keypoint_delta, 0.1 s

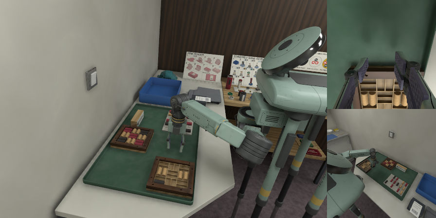R 100 660 869, 0 100 -1, 98 0 -18, 50. Base. Camera 741, 3 46 89, 100 -6 0

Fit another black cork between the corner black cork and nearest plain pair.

R522500556500500502500500502 B500500500
